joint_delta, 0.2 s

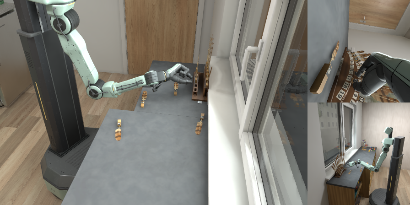R joints -24 12 103 58 -52 -110, 609 403 846, 77 49 -41, -37 87 33, 9, tips 18 37 148, 21 76 150, 9 53 77, -13 51 68. Torso joints 484. Base. Camera 1212 -869 1643, -46 68 -57, 83 56 1

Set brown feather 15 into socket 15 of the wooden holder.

R488494564372445672505t501496501i499504500m500497507r500499506 B500500500
